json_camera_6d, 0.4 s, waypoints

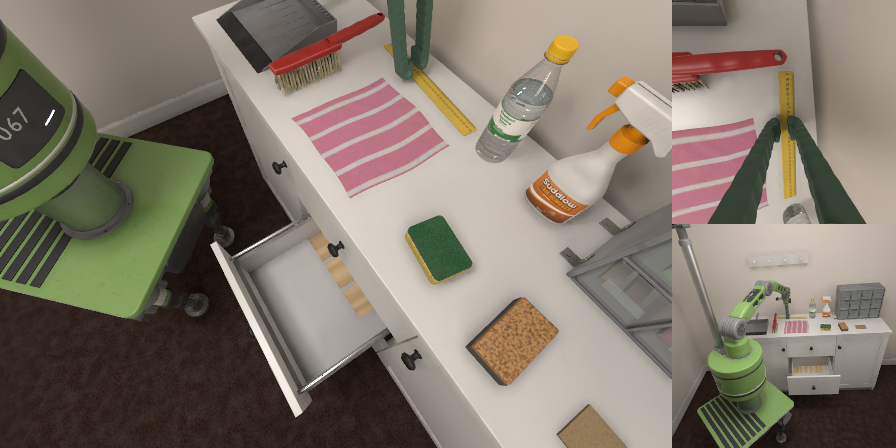R 163 -347 648, 24 28 93, 80 -59 -3, 15. Camera 1271, -1 -43 -90
{"arm": {"position": [0.163, -0.347, 0.648], "rotation": [-0.542, -0.753, 0.374, 0.804, -0.594, -0.030], "gripper": 0.015}}

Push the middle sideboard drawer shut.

{"arm": {"position": [0.163, -0.350, 0.643], "rotation": [-0.542, -0.753, 0.374, 0.804, -0.594, -0.030], "gripper": 0.060}}
